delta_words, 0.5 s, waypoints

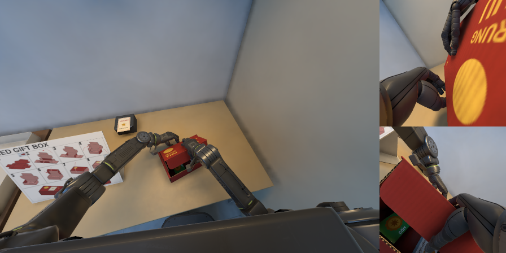R -11 606 310, -10 98 15, -53 -18 83, 81, tips 13 -9 104, 18 86 105, 4 90 105, -10 90 102, -23 87 86. L -81 670 392, 43 90 2, -72 36 -59, 14, tips 13 -26 104, 17 -52 105, 4 -52 105, -10 -53 102, -23 -55 92. Base. Head -6 52. Camera 1515, 0 79 61, 100 0 0

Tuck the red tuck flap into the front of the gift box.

R right 6 down 22 near 9 tipaway 0 close 8t500503501i501501500m500500500r500500500l500501500 L right 0 tipaway 0 close 1t502500500i500500500m500500500r500500500 B500500500 E499500
